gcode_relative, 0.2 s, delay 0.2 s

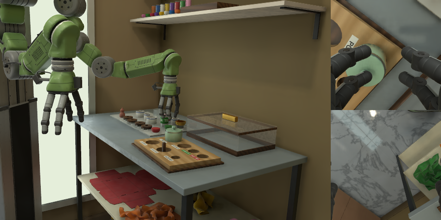R 323 -374 209, 0 0 -100, 0 100 0, 126, tips 18 -74 147, 18 74 147, -18 74 147, -18 -74 147. L 542 213 126, 0 0 -100, 32 95 0, 35, tips 18 26 147, 18 -25 147, -18 -26 147, -18 25 147. Base. Camera 737 -1199 429, -15 97 -19, 99 16 3

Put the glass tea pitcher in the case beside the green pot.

T2 G91 G1 X-13.2 Y43.3 Z0.6 A0.0 B0.0 C0.0 S57.3
